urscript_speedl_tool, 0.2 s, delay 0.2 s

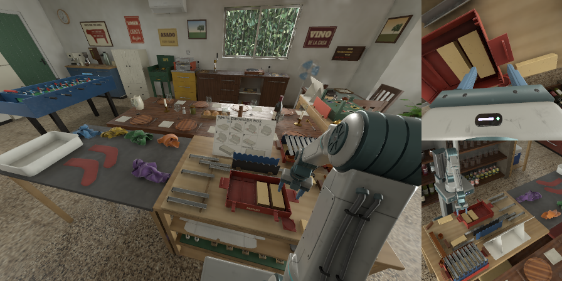R 371 596 395, 0 100 0, 87 0 -50, 70. Base. Camera 726, 0 59 81, 100 0 0

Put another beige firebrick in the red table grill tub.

speedl(in_tool([-0.004, 0.160, 0.001, 0.01, 0.00, 1.20]), a=5)
rq_move(94)
set_base([0.000, 0.000, 0.00])
